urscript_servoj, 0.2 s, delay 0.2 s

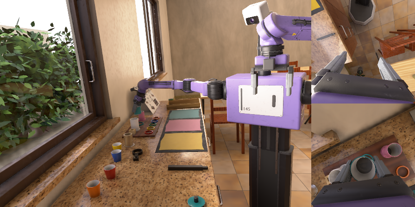R joints 91 124 94 64 -75 -83 -139, 96 -892 138, 11 -41 -91, -97 -25 -1, 61. L joints 146 32 69 96 96 121 -163, 410 106 375, 0 0 -100, 0 100 0, 94. Torso joints 789. Base. Camera 1218 272 543, -74 -63 -23, -63 77 -10
servoj([1.5850, 2.1662, 1.6402, 1.1191, -1.3127, -1.4452, -2.4336]) # right
rq_move(89) # right
servoj([2.5567, 0.5609, 1.2076, 1.6827, 1.6685, 2.1133, -2.8408]) # left
rq_move(0) # left
set_torso([0.789])
set_base([0.000, 0.000, 0.0000])

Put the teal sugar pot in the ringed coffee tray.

servoj([1.6531, 2.1586, 1.4518, 1.0787, -1.3473, -1.2709, -2.5051]) # right
rq_move(105) # right
servoj([2.5573, 0.5615, 1.2073, 1.6835, 1.6683, 2.1139, -2.8411]) # left
